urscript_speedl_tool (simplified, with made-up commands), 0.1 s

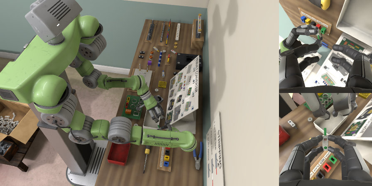R 127 1063 578, -36 73 58, 85 0 52, 10, tips 18 -13 146, 18 13 146, -18 13 146, -18 -13 146. L 127 1022 642, 55 67 -50, 10 54 84, 31, tips 18 24 131, 18 -24 131, -18 -24 131, -18 24 130. Base. Camera 1990, 0 78 63, 100 0 0

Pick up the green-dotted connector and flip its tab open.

right: speedl(in_tool([-0.010, 0.001, 0.009, 0.02, 0.03, 0.00]), a=5)
right: rq_move(255)
right: set_thumb([0.000, 0.000, 0.000])
right: set_index([0.000, 0.000, 0.000])
right: set_middle([0.000, 0.000, 0.000])
right: set_ring([0.000, 0.000, 0.000])
left: speedl(in_tool([0.023, -0.008, 0.100, 0.12, -0.09, -0.01]), a=5)
left: rq_move(191)
left: set_thumb([0.000, 0.000, 0.000])
left: set_index([0.000, 0.000, 0.000])
left: set_middle([0.000, 0.000, 0.000])
left: set_ring([0.000, 0.000, 0.000])
set_base([0.000, 0.000, 0.00])
